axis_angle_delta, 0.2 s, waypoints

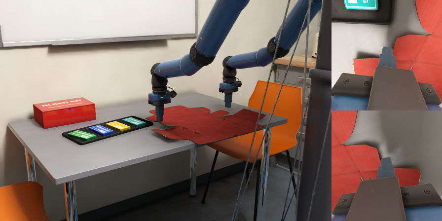R 586 -222 777, 0 0 -100, 0 -100 0, 0. L 589 212 778, 0 0 -100, -1 -100 0, 0. Base. Camera -744 1088 1265, 80 -54 -27, -56 -83 0

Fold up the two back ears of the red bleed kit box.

right position: 0.1 0.0 -0.1; gripper: 0.0
left position: 0.0 0.0 0.0
base: 0.0 0.0 0.0
